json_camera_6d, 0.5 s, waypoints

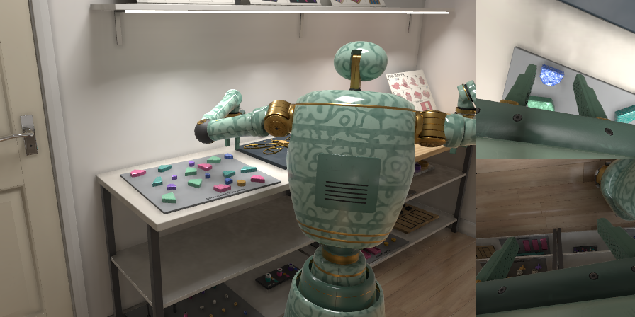R 838 -42 1631, -1 94 33, -70 23 -68, 110. L -27 -60 1939, 0 94 33, 70 24 -67, 52. Base. Camera 638, 0 -95 -32
{"right": {"position": [0.838, -0.042, 1.631], "rotation": [0.714, 0.234, -0.660, -0.700, 0.230, -0.676], "gripper": 0.110}, "left": {"position": [-0.027, -0.060, 1.939], "rotation": [0.715, -0.227, 0.661, 0.699, 0.236, -0.675], "gripper": 0.052}, "base": [0.000, 0.000, 0.000]}

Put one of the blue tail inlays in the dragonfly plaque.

{"right": {"position": [0.838, -0.042, 1.632], "rotation": [0.722, 0.239, -0.650, -0.692, 0.226, -0.685], "gripper": 0.110}, "left": {"position": [-0.048, -0.045, 1.930], "rotation": [0.813, -0.182, 0.553, 0.582, 0.266, -0.769], "gripper": 0.052}, "base": [0.000, 0.000, -0.001]}
